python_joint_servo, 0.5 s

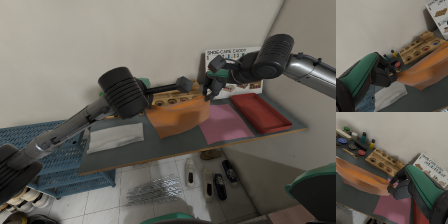R joints 39 78 -25 137 62 -76 55, 419 -230 244, 10 11 -99, 100 1 10, 0, tips 16 40 122, 16 56 124, 7 45 63, -10 43 56, -22 42 51. L joints 60 21 -60 129 17 -107 71, 420 -23 245, 28 -11 -95, -96 1 -28, 0, tips 17 -39 124, 19 -53 125, 7 -45 63, -10 -43 56, -22 -42 51. Torso joints 344. Base. Head -12 42. Camera 98 -18 515, 70 -16 -70, -21 -98 1
right.servo_j([0.681, 1.353, -0.430, 2.395, 1.081, -1.319, 0.961])
right.gripper.move(0.000)
right.move_thumb(0.016, 0.040, 0.122)
right.move_index(0.016, 0.056, 0.124)
right.move_middle(0.007, 0.045, 0.063)
right.move_ring(-0.010, 0.043, 0.056)
right.move_little(-0.022, 0.042, 0.051)
left.servo_j([1.040, 0.358, -1.048, 2.249, 0.294, -1.876, 1.240])
left.gripper.move(0.000)
left.move_thumb(0.017, -0.039, 0.124)
left.move_index(0.019, -0.053, 0.125)
left.move_middle(0.007, -0.045, 0.063)
left.move_ring(-0.010, -0.043, 0.056)
left.move_little(-0.022, -0.042, 0.051)
torso.move(0.344)
base.move(0.000, 0.000, 0.000)
head.move(-0.212, 0.732)

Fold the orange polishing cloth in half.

right.servo_j([0.682, 1.351, -0.430, 2.393, 1.081, -1.320, 0.960])
right.move_thumb(0.016, 0.051, 0.118)
right.move_index(0.018, 0.044, 0.119)
right.move_middle(0.007, 0.044, 0.064)
right.move_ring(-0.010, 0.043, 0.057)
left.servo_j([1.040, 0.359, -1.050, 2.252, 0.289, -1.876, 1.242])
left.move_thumb(0.017, -0.054, 0.118)
left.move_index(0.019, -0.039, 0.119)
left.move_middle(0.007, -0.044, 0.063)
left.move_ring(-0.011, -0.042, 0.056)
left.move_little(-0.021, -0.041, 0.051)
head.move(-0.213, 0.732)
